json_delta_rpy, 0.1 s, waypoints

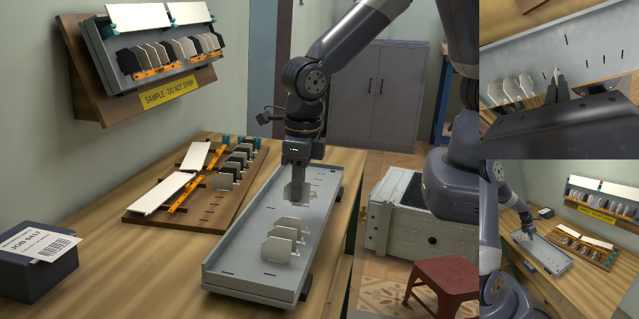R 420 285 103, 0 -1 -100, 0 -100 1, 1. Base. Camera 265 1096 467, 30 -89 -34, -94 -33 2

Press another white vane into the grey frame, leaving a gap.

{"arm": {"position": {"x": -3.6, "y": 0.8, "z": -22.5}, "rotation": {"roll": 0.2, "pitch": 0.2, "yaw": 0.0}, "grip": 0.00}, "base": {"forward": -0.4, "left": 0.3, "turn_left": 0.0}}
